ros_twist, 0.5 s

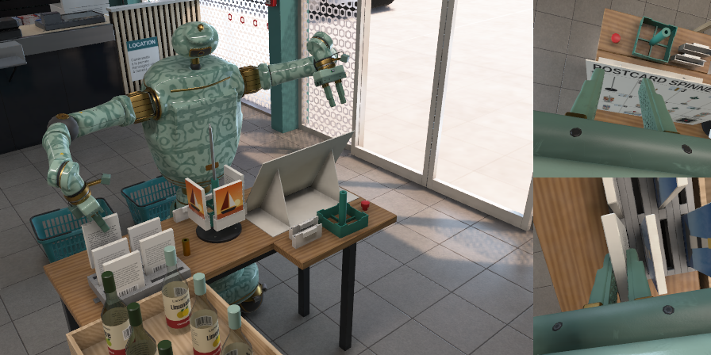R 463 -555 953, 0 36 -93, 100 1 1, 12. L 521 320 1141, 46 0 -89, 0 -100 0, 40. Base. Camera 1816 -949 1772, -72 52 -46, 60 80 -3

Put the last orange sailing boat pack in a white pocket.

right_twist: {linear: {x: -0.001, y: 0.002, z: 0.027}, angular: {x: 0.00, y: 0.00, z: 0.00}}
right_gripper: {position: 0.008}
left_twist: {linear: {x: 0.000, y: 0.000, z: 0.000}, angular: {x: 0.00, y: 0.00, z: 0.00}}
left_gripper: {position: 0.040}
cmd_vel: {linear: {x: 0.000, y: 0.000}, angular: {z: 0.000}}
